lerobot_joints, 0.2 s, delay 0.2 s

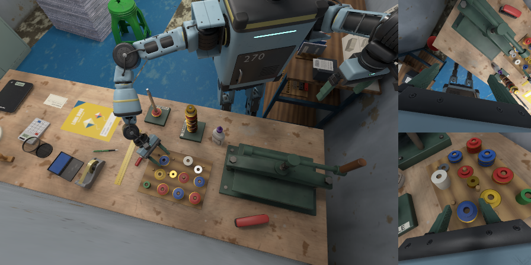R joints 90 88 -126 81 -16 39 -105, 365 -545 55, 50 50 -70, 71 -70 0, 61. L joints 120 14 -75 74 -71 115 -112, 426 61 496, 0 0 -100, 0 -100 0, 110. Torso joints 521. Base. Camera 694 -418 985, -42 7 -91, 20 98 -1
{"right_j1.pos": 90.2, "right_j2.pos": 87.9, "right_j3.pos": -125.5, "right_j4.pos": 81.5, "right_j5.pos": -16.4, "right_j6.pos": 39.0, "right_j7.pos": -105.0, "right_grip.pos": 56, "left_j1.pos": 120.4, "left_j2.pos": 13.8, "left_j3.pos": -74.7, "left_j4.pos": 74.4, "left_j5.pos": -71.1, "left_j6.pos": 115.5, "left_j7.pos": -111.9, "left_grip.pos": 100, "t1.pos": 521.1, "forward.pos": 0.0, "left.pos": 0.0, "turn_left.pos": 0.0}

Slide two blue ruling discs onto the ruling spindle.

{"right_j1.pos": 84.4, "right_j2.pos": 84.4, "right_j3.pos": -126.2, "right_j4.pos": 78.7, "right_j5.pos": -5.0, "right_j6.pos": 36.0, "right_j7.pos": -113.9, "right_grip.pos": 56, "left_j1.pos": 120.4, "left_j2.pos": 13.9, "left_j3.pos": -74.7, "left_j4.pos": 74.6, "left_j5.pos": -71.1, "left_j6.pos": 115.5, "left_j7.pos": -111.8, "left_grip.pos": 100, "t1.pos": 521.1, "forward.pos": 0.0, "left.pos": 0.0, "turn_left.pos": 0.0}
